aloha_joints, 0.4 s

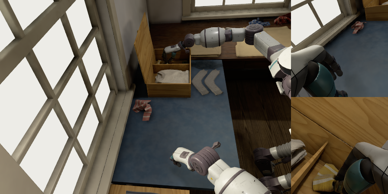R joints 95 81 -68 79 92 -26 -6, 809 -716 61, 33 0 -95, 95 0 33, 0, tips 20 42 154, 26 61 154, 6 60 154. L joints 127 77 -89 123 91 -55 19, 638 273 154, -8 -15 -99, -87 50 0, 40, tips 21 -28 153, 30 -88 155, 6 -88 155. Torso joints 313. Base. Camera 633 882 1156, 18 -72 -67, -98 -14 -11
[2.223, 1.350, -1.553, 2.142, 1.580, -0.954, 0.338, 0.34, 0.021, -0.028, 0.153, 0.030, -0.088, 0.155, 0.006, -0.088, 0.155, 1.654, 1.414, -1.182, 1.376, 1.602, -0.457, -0.101, 0.00, 0.020, 0.042, 0.154, 0.026, 0.061, 0.154, 0.006, 0.060, 0.154, 0.313, 0.000, 0.000, 0.000]

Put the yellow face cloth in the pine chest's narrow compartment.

[2.223, 1.351, -1.553, 2.142, 1.580, -0.954, 0.338, 0.34, 0.021, -0.027, 0.153, 0.030, -0.088, 0.155, 0.006, -0.088, 0.154, 1.651, 1.429, -1.183, 1.391, 1.597, -0.536, -0.094, 0.00, 0.024, 0.072, 0.142, 0.029, 0.044, 0.147, 0.007, 0.052, 0.150, 0.313, 0.000, 0.000, 0.000]
